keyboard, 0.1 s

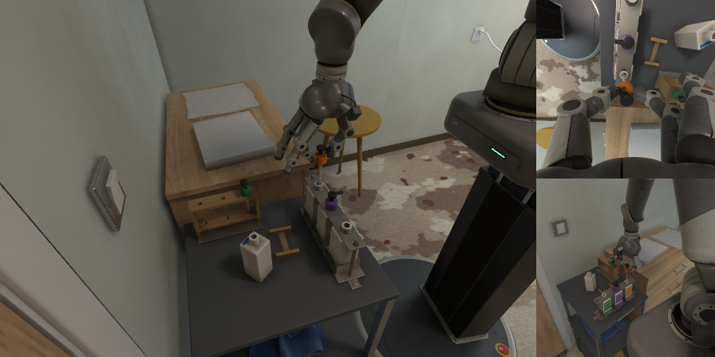R 99 379 569, -6 100 -1, -94 -6 -32, 24, tips 0 -25 175, 30 95 176, 0 23 177, -30 95 176. Base. Camera 1461, -4 62 78, 100 7 0

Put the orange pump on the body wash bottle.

> f13 x15
